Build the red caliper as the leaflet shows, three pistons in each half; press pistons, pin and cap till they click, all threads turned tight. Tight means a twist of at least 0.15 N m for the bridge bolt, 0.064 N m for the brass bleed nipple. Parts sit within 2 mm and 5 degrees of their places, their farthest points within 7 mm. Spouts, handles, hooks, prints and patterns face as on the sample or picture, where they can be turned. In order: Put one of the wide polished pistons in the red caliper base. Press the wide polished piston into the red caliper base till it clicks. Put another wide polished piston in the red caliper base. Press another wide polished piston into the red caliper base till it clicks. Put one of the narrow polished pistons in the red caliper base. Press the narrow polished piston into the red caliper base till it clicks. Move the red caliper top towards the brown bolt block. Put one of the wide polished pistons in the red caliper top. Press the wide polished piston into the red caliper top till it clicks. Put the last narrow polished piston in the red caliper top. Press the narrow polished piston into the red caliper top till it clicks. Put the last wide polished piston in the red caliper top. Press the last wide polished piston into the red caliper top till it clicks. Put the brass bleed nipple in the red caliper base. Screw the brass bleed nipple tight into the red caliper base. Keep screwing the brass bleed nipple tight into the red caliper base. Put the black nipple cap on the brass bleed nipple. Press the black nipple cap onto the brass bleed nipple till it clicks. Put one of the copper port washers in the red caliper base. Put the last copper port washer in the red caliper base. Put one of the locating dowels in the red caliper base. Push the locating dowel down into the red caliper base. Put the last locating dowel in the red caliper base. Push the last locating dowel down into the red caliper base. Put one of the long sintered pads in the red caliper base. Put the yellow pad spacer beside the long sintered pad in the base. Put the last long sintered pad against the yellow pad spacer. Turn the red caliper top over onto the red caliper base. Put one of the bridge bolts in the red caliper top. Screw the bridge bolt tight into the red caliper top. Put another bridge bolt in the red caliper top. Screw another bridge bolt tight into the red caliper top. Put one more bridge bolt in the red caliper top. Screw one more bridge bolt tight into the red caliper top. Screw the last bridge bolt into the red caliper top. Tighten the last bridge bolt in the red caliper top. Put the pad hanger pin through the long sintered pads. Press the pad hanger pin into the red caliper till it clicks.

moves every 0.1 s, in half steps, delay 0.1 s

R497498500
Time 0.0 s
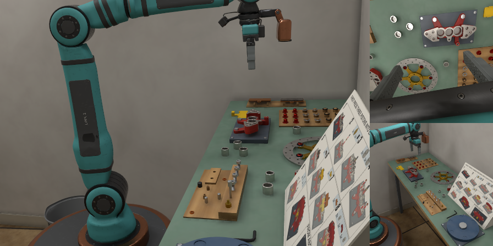C519 R550565561500600500513500599110

R504506502
R514520503500500500460
R532546505500498500460
R551572507500498500460
R566594509500498500460
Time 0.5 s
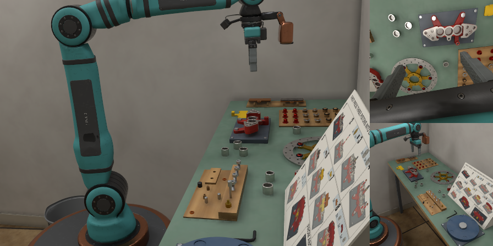C519 R553570561500600500512500599078

R576608510500498500467
R579612510
R579612510500496497500
R579612510
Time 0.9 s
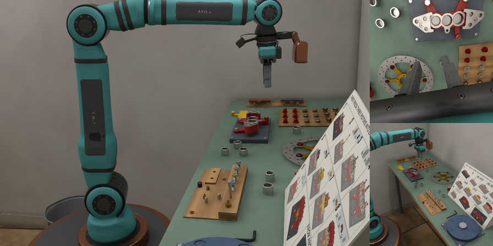C519 R566588563499600500511500599037

R579610510
R579610510501498499500
R576608510500498500500
R563594508
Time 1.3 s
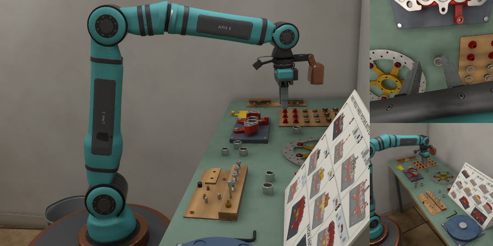C519 R580608565500600500509500600037

R548570507500498500500
R527542505
hold
hold
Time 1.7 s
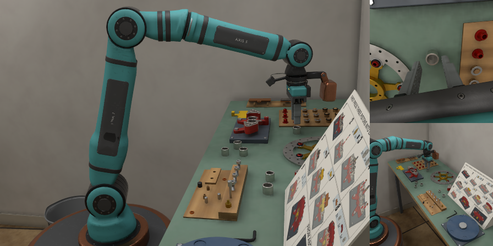C519 R588620566499600500508500600037

R499498499
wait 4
R497496500
R496494498
hold
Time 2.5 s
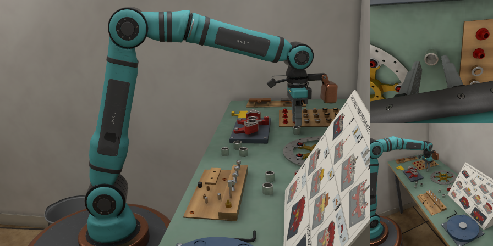C519 R588620566500600500508500600037

hold
hold
R499500499
R500510500
R500520500
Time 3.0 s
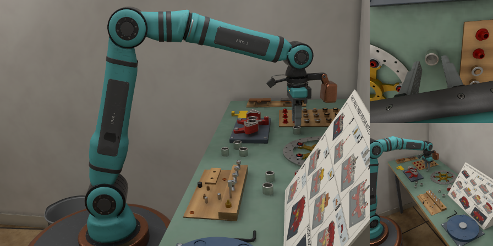C519 R588620566500600500508500600037

R500526500
R500526500
R497516500500500497500
hold
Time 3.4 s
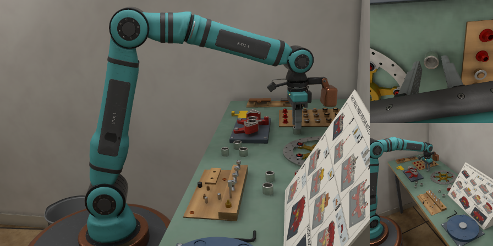C519 R588624566499600500508500600037

R497500500
hold
hold
R499498499500500500463
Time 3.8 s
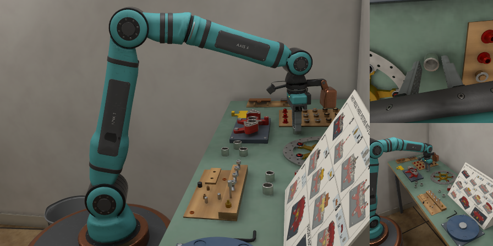C519 R588625566501600500508500600037

hold
hold
hold
R497490500
R497478500
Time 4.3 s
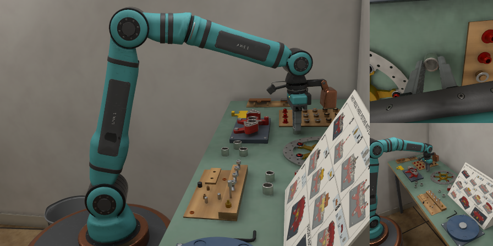C519 R588625566500600500508500600025

R487462504500498500500
R466446511500494500500
R437442521500490500500
R412450529500488500500
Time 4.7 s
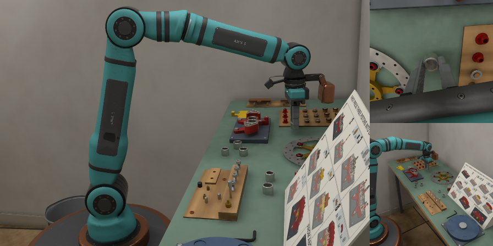C519 R584618567501600500505500600025

R395460534500486500500
R387468536500486500500
R387470536501486501500
R392470534501486501500
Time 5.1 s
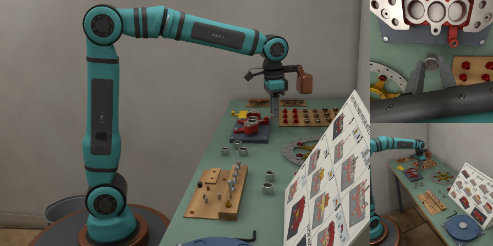C519 R566612574501600500497500600025

R407474530501488501500
R430480522500490500500
R456488515
hold
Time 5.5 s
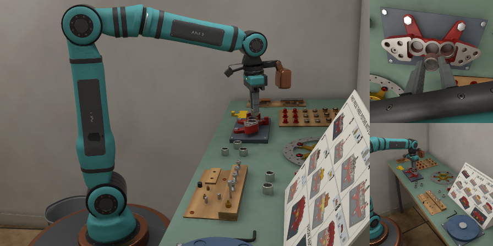C519 R553609578501600500491500600025

hold
hold
hold
R496506498
R496518498
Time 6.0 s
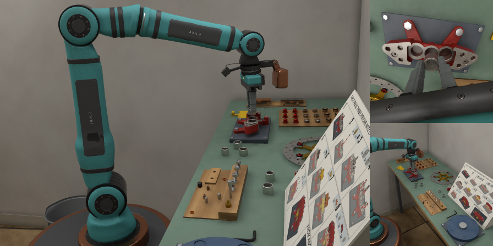C519 R552609578501600500491500600025

R497526500
R499528499
R497524500
R497518500
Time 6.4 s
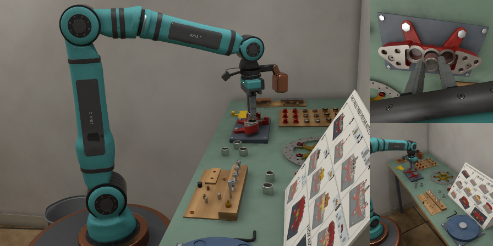C519 R552614578500600500491500600025

R497516500
R499516499
R499518499
R497522500
